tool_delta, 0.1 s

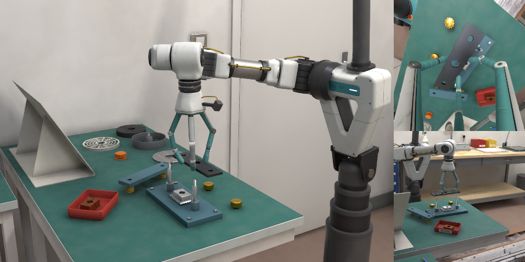R -15 480 1255, 2 100 1, -85 3 -52, 58, tips 0 -40 202, 29 15 199, -30 15 200. Camera 607, 0 30 95, 100 1 0

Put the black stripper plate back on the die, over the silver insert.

R493537489500499501485t500522496i488483495m511484496
